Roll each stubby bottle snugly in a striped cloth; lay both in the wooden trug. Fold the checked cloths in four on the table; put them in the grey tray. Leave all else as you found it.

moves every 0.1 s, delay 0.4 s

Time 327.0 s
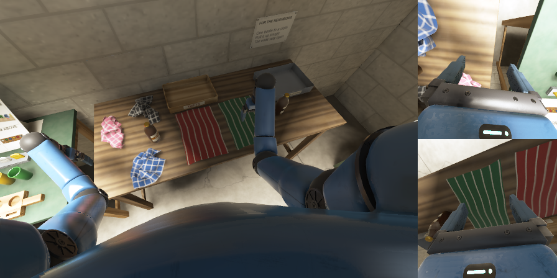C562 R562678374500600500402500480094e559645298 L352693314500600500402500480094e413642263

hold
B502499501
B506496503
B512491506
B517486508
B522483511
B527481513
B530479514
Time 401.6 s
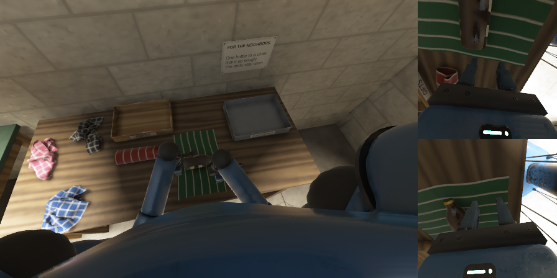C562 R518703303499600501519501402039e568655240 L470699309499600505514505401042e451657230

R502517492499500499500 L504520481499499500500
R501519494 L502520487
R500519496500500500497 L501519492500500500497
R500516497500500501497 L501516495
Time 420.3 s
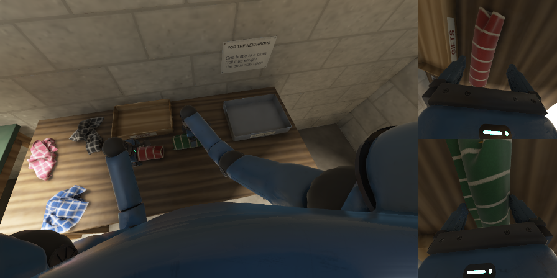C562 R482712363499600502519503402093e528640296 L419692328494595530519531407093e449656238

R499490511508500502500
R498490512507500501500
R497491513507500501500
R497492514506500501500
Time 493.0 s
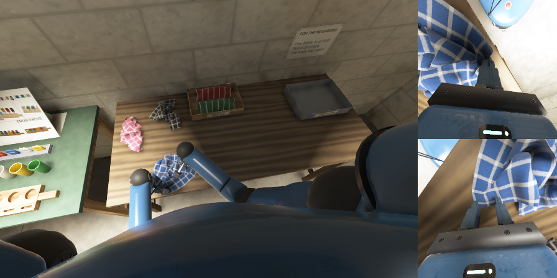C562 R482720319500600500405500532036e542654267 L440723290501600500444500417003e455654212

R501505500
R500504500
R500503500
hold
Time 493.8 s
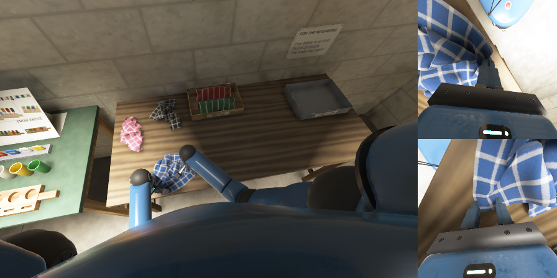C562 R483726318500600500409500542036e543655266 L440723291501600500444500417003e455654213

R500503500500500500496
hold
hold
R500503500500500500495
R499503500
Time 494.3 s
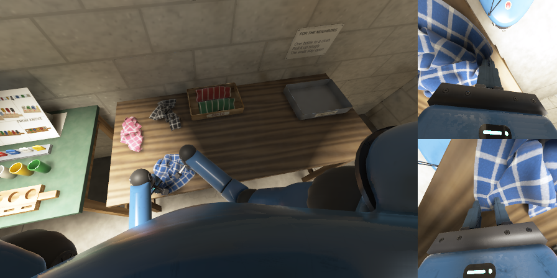C562 R483726319500600500409500542031e543655266 L440723291500600500444500417003e455654213

R498503500500500500495
R497503501
R497503501500500500495
R497503501
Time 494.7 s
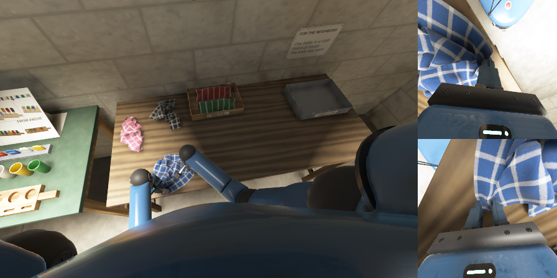C562 R483726319500600500409500542025e543655266 L440723291500600500444501417003e455654213

R497503501499500500495
R497503501
R498503501500500500497
R497503501
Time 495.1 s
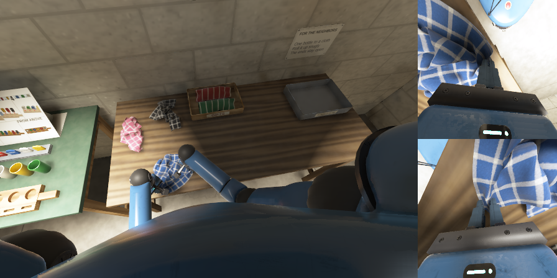C562 R482725319500600500409500542016e542654267 L440723291500600500444500417003e455654213

R497503501500499500497
R497503501
R497503501
hold
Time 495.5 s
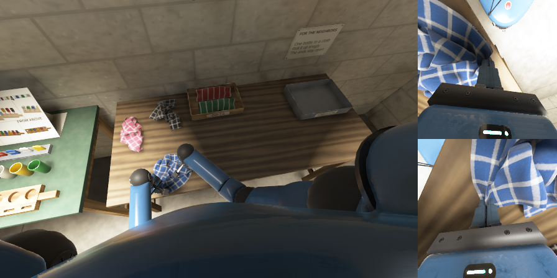C562 R481725320500600500409500542007e541654268 L440723291500600500444500417003e455654213

hold
hold
R501500500500501500500 L501497501
R503496501500503500500 L501494503
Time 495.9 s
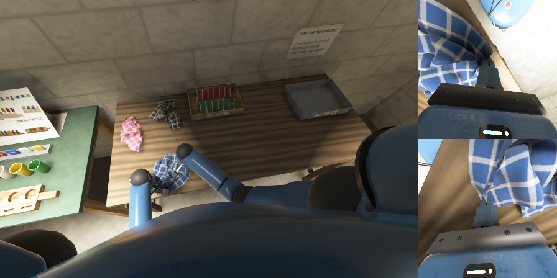C562 R480725320500600500409500541003e539654269 L440723291500600500444500417003e455654213

R506490502501504500500 L502490505501500501500
R508483503502506500500 L504486506502500501500
R510478504502508501500 L505483507502500500500
R512476504502509501500 L506481509502500500500
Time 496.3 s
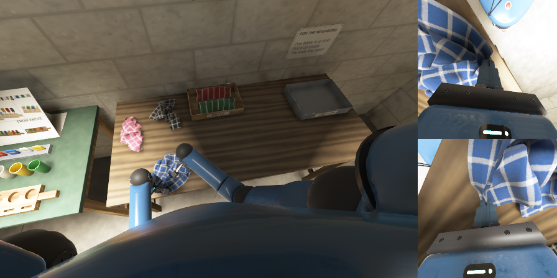C562 R480725320500600500410500543003e540654269 L440722291500600500444500417003e455654213

R513476504503509500500 L506479510503500501500
R513475505503509500500 L506479511503500501500
R513474506503510502500 L507477513504500500500
R514473508504511502500 L508475515505500500500
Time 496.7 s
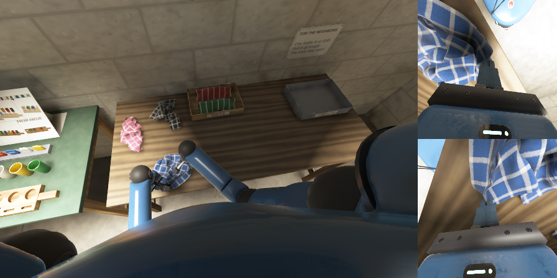C562 R484717322499600503414497552003e543655266 L442715294500600503444502417003e455654213

R516471509506512503500 L509472517506500501500
R517469510507512504500 L510470519507500502500
R517468511507512504500 L511468520508500502500
R517468512507513504500 L512468521508500501500
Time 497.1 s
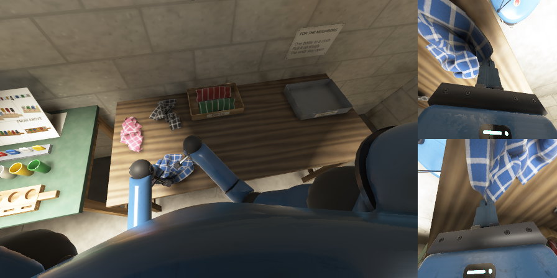C562 R490706324497600508423493564003e547655263 L445705299499600509444507417003e453655214

R518469512508513504500 L511468521508500501500
R517468512508513504500 L511468521508500502500
R517468511507513504500 L511468521508500501500
R517468510507512504500 L510468520509500501500
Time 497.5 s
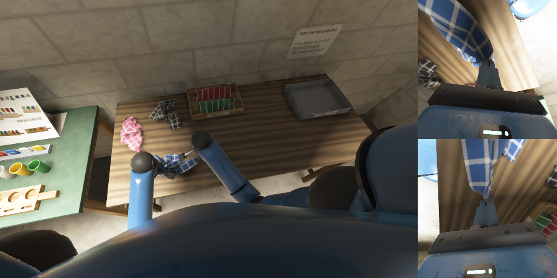C562 R497691329494598519437481576003e551656260 L449691308496598520444514418003e451656219

R515468510508511504500 L509468518509500502500
R513468509508511505500 L507468517508500502500
R510468507507510506500 L506468516508500501500
R508469506507509505500 L505469514508500501500
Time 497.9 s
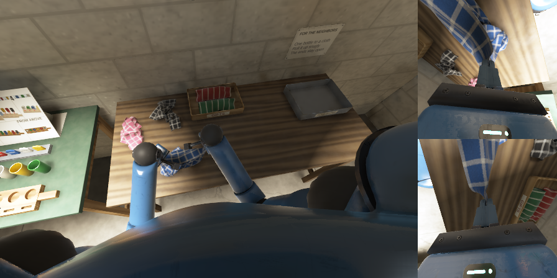C562 R505677334492595532455468584003e553656258 L454677317494595532444523421003e451656226

R507472505507509505500 L503472512508500501500
R505477504506507505500 L502476510507500502500
R504483503504505503500 L502483507504500501500
R503490502502503501500 L501490505503500500500
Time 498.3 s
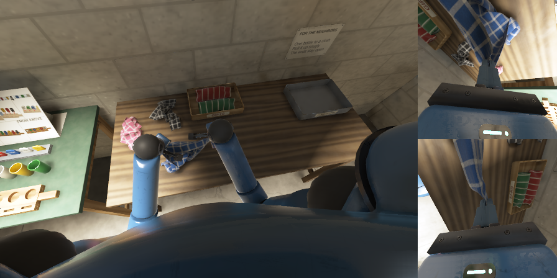C562 R510663338491589544472456585003e553656259 L457663325492589544443532424002e451657234

R501495501501501501500 L500495502
hold
L500500500
hold
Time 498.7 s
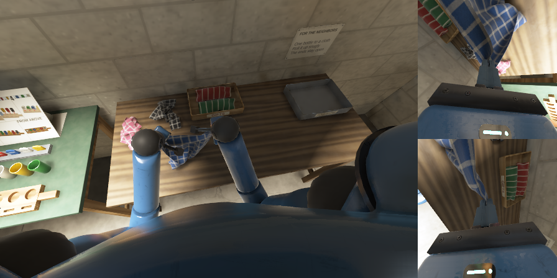C562 R512654339490585551483448584003e553656260 L458653329490585551443537427002e453656240

hold
hold
hold
hold
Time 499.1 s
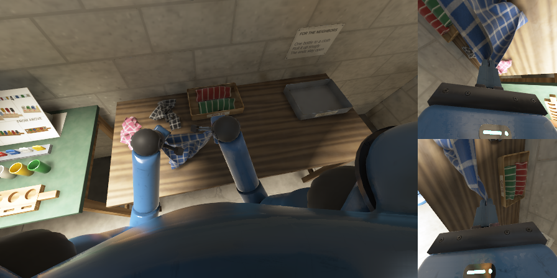C562 R513653339490585552484447583003e553656260 L458653329490585552442538428002e453656240

hold
hold
hold
hold
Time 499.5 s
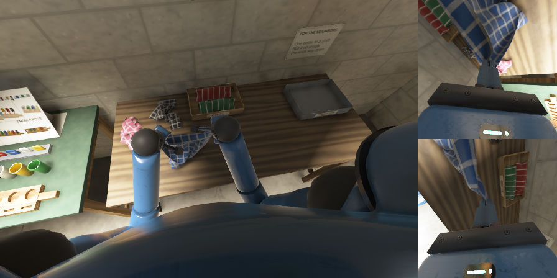C562 R513653339490585552484447583003e552656260 L458653329490585552442538428002e453656240

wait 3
R500496500e500497500 L500496500e500497501
R500489500e500489500 L500489500e500489501
R500482500e500482500 L500482500e500482500
R500479500e500479500 L500479499e500479500
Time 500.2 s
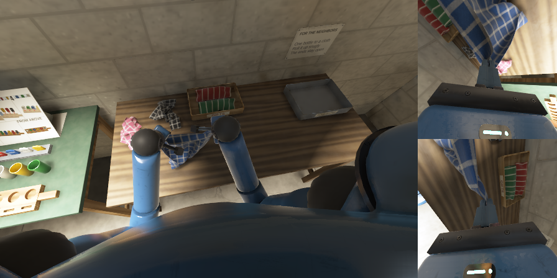C562 R513653339490585552484447583003e553656260 L458653329490585552442538428002e453656240

R500480499e501480499 L500480499e500480499
R500486499e501484498 L500486500e500484499
R500494500 L500494500
hold
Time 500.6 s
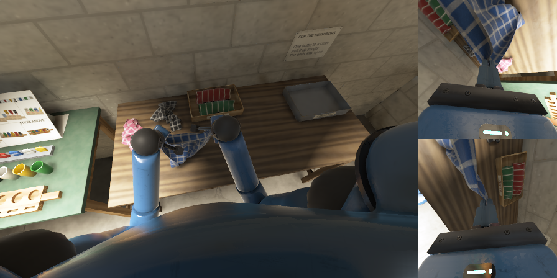C562 R513652340490585552484447583003e552657260 L458652329490585552442538427002e453657240

hold
hold
hold
R500497501501500500500 L500497501501500501500
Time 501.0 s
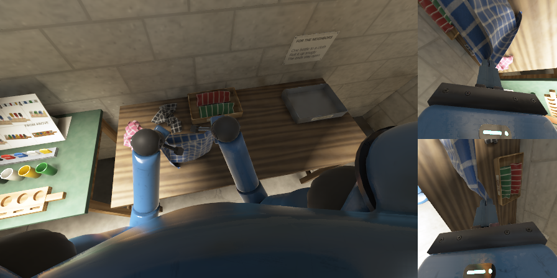C562 R513653340490585552484447583003e553656260 L458653329490585552442538427002e453656240

R500494502503500500500 L500495503502500501500
R499490505504500501500 L500490505503501501500
R499487507505501501500 L499486507505501501500
R499483510507501501500 L499483510507500501500
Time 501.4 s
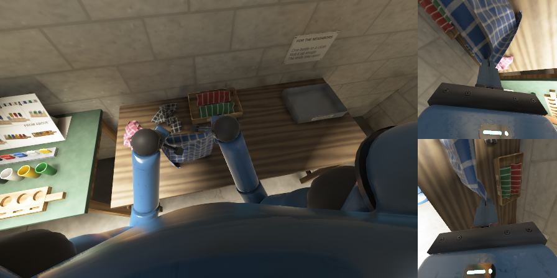C562 R513653340490585552484447583003e552656260 L458653329490585552442538428002e453656240

R498480511508500502500 L499481511508500501500
R498479511508500502500 L499480511508500502500
R499480510508500501500 L499480511508500502500
R499482509507500501500 L499482510507500502500
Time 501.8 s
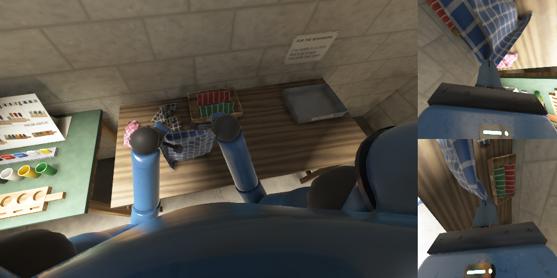C562 R512648342489581558485442580003e551656262 L458648332489581557441541430002e453656242

R499484508507500501500 L499484508506500501500
R499489506505500501500 L499488506504500501500
R499493503503500501500 L499493503502500501500
L499497501501500500500
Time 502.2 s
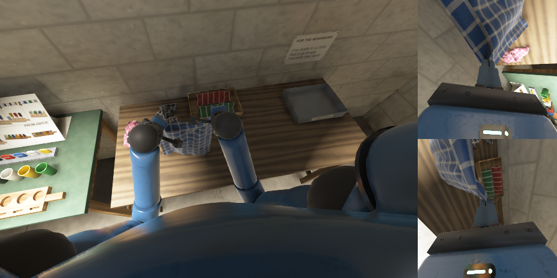C562 R511639347487573567486432572003e550656264 L458639337487574567440548436002e454656245

R500499500
hold
hold
hold
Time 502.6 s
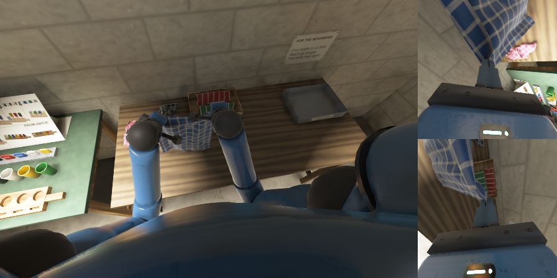C562 R511635349486569571487427568003e549655265 L457635339486570570439550438002e455655248

hold
hold
hold
hold
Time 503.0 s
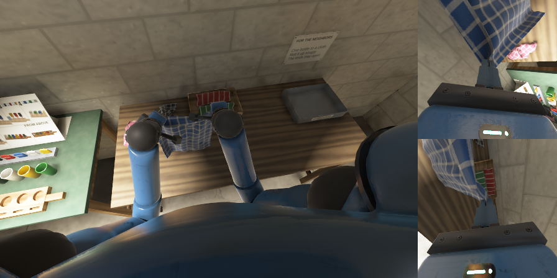C562 R511635349486569571487427568003e549655265 L457635339486570570440550438002e455655248

hold
hold
hold
hold
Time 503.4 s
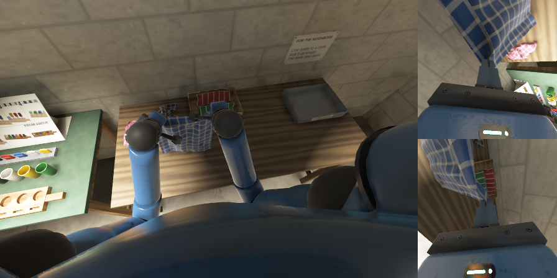C562 R511635349486569571487427568003e549655265 L457635339486570570440550438002e455655248

hold
hold
hold
hold
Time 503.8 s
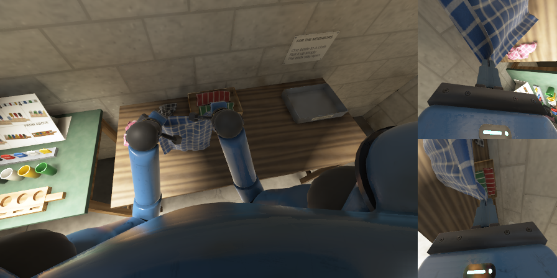C562 R511635349486569571487427568003e549655265 L457635339486570570440550438002e455655248

hold
hold
hold
hold
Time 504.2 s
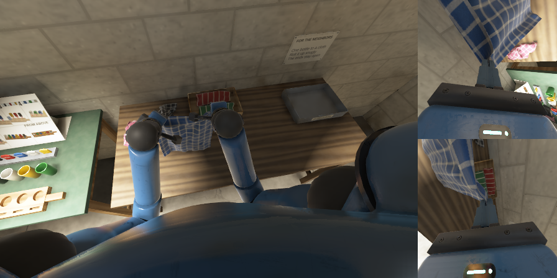C562 R511635349486569571487427568003e549655265 L457635339486570570440550438002e455655248

hold
hold
hold
hold
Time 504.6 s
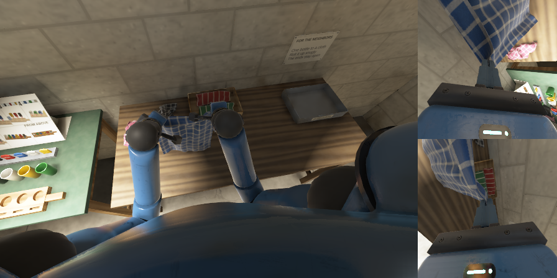C562 R511635349486569571487427568003e549655265 L457635339486570570440550438002e455655248

hold
hold
hold
hold
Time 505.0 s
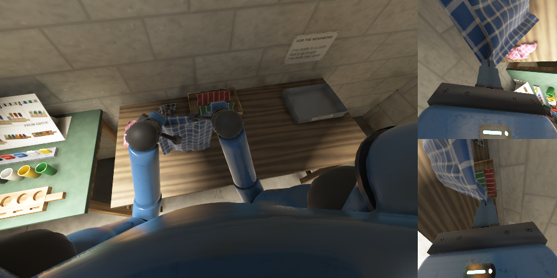C562 R511635349486569571487427568003e549655265 L457635339486570570440550438002e455655248

hold
hold
hold
hold
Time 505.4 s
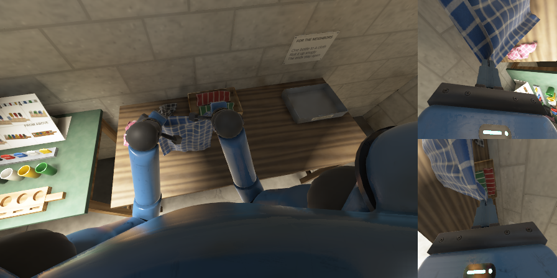C562 R511635349486569571487427568003e549655265 L457635339486570570440550438002e455655248

hold
B500498500
B500493500
B500487500
B500482500
B500476500
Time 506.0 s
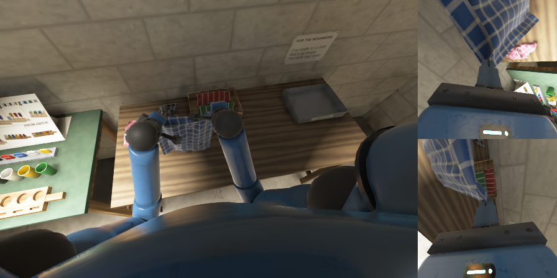C562 R511635349486569571487427568003e549655265 L457635339486570570440550438002e455655248

B499470500
B499466500
B499462500
B500458500
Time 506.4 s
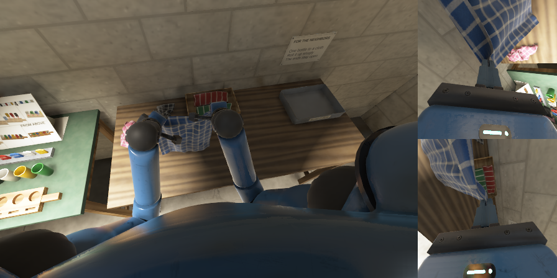C562 R511635349487569571487427568003e548655265 L457635339486570570440551438002e454655248

B499453500
B499450500
B499447500
B499445500
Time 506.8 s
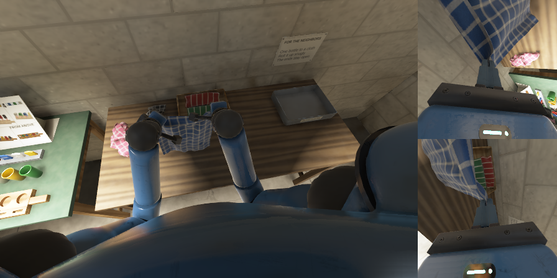C562 R511635349487569571487427568003e547655265 L457635339486570570440550438002e452655247

B499444500
B499442501
B499442501
B499442500
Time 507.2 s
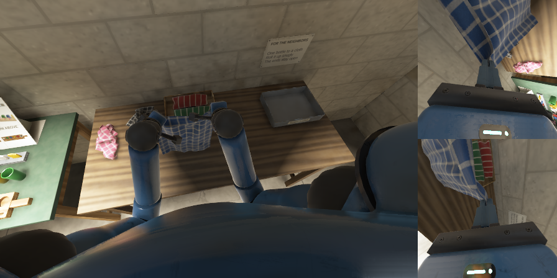C562 R511635349487569571487427568003e546655265 L457635339486570570440550438002e452655247

B499442500
B499443500
B499445500
B500447500
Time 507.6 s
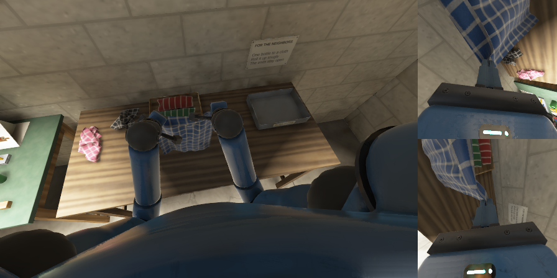C562 R511635349486569571487427568003e546655265 L457635339486570570440550438002e451655247

B500450500
L499500500 B499454500
B499457500
B499461500
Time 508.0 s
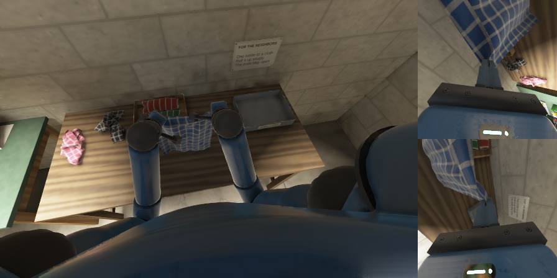C562 R511635349486569571487427568003e545655265 L457635339486570570439550438002e451655247

B499465500
B499470500
B500476500
B500482500
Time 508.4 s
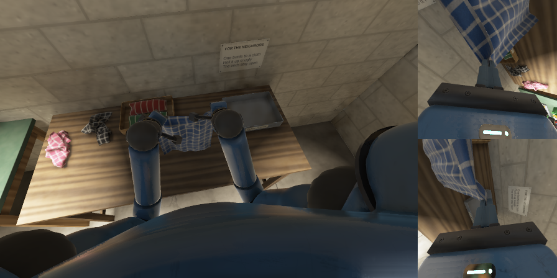C562 R511635349486569571487427568003e546655265 L457635339486570570440550438002e452655247

B500487500
B500493500
hold
hold
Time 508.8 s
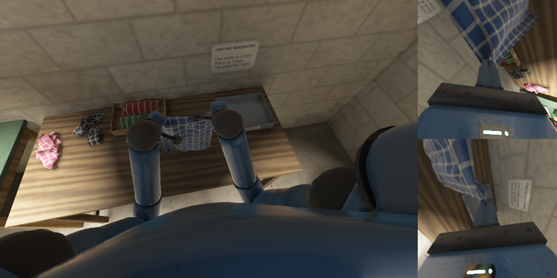C562 R511635349486569571487427568003e546655265 L457635339486570570439550438002e452655247

hold
hold
hold
hold
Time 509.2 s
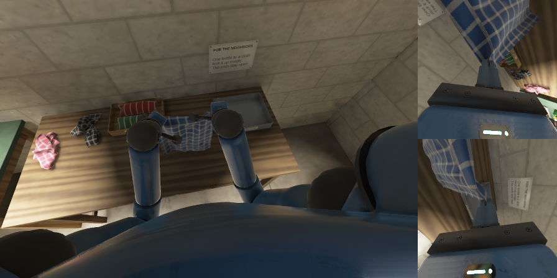C562 R511635349486569571487427568003e548655265 L457635339486570570439550438002e454655248

hold
hold
hold
hold
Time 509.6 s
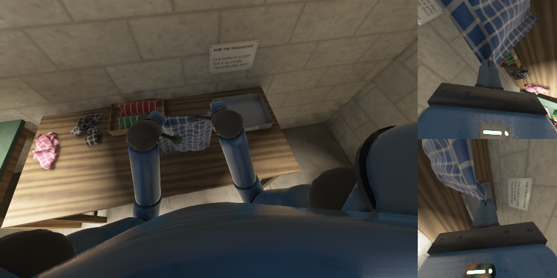C562 R511635349486569571487427568003e549655265 L457635339486570570440550438002e455655248

hold
hold
R501501499 L501501499
R502502497 L502502497
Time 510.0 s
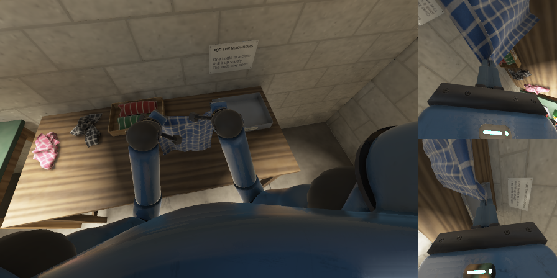C562 R511635349486569571487427568003e549655265 L457635339486570570440550438002e455655248

R503503495499500500500 L503504495499500500500
R504504493498500500500 L504507493
R506505491498500500500 L505509491499500499500
R507506490498500499500 L506510490498500499500
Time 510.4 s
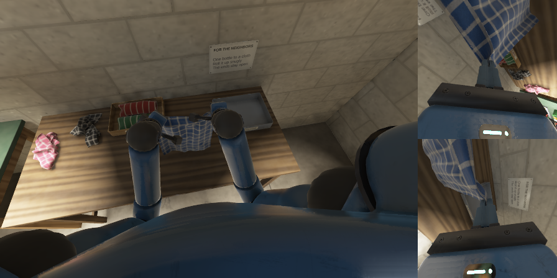C562 R511635349486569571487428568003e549655265 L457635339486570570440550438002e454655247

R507507490498500499500 L507511490
R506508491498500500500 L507511490498500500500
R505508492498500500500 L505510491
R504508493 L504510493499500500500
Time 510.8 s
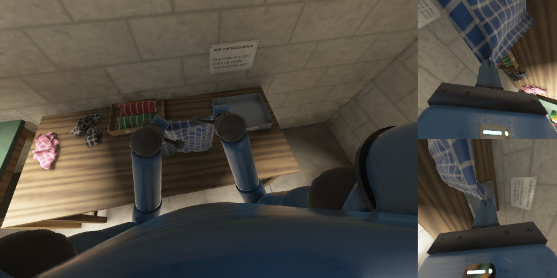C562 R513637346487571569487429570003e551656262 L459639335487571569440550437002e454656243

R503508495499500500500 L503510495499500499500
R502509497499500500500 L502510498499500499500
R500510500499500500500 L500511500499500500500
R499510503499500500500 L499511502499500500500
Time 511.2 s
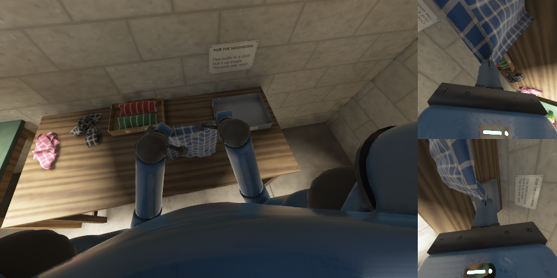C562 R516641342487573567486432572003e554656258 L462643331487573567440548436002e453656238

R499511506 L499511506
R499512509 L498512509
R499513511 L498513511
R498514513 L498514513
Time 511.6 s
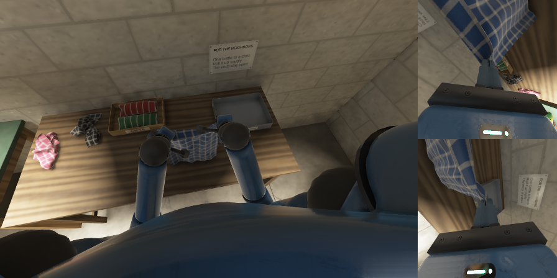C562 R516645341487574566486433573003e556657255 L462648331487574566440547435002e452657234

R497514515 L497514515
R497514516 L497514516
R496516517 L497515517
R496516519 L496516518
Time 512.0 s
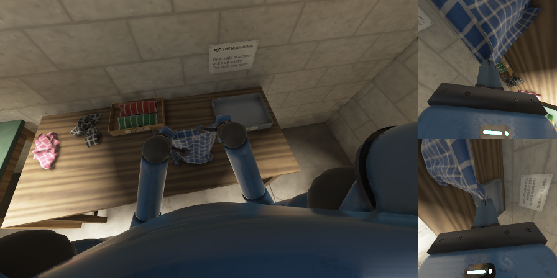C562 R516651346487574566486433573003e557657254 L462654335487574566441547435002e452657234

R496516520 L496516518
R497517519 L497516518
R497517519 L497516519
R496516519 L497516519
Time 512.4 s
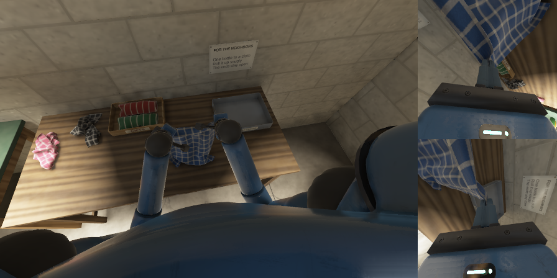C562 R514658353487574566486433573003e556657255 L460661343487574566441547435002e452657236

R496516519 L496516519
R496517520 L496516519
R496516520 L497516518
R497516519 L496516518
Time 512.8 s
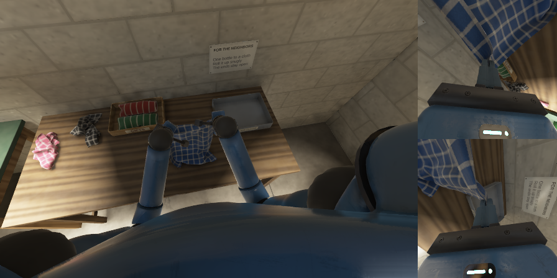C562 R513666362487574566486433573003e554656259 L459669351487574566441547435002e453656240

R497517519500500500500 L496516519
R496517519 L497516519
R496516520 L497516519
R497516519 L496516519
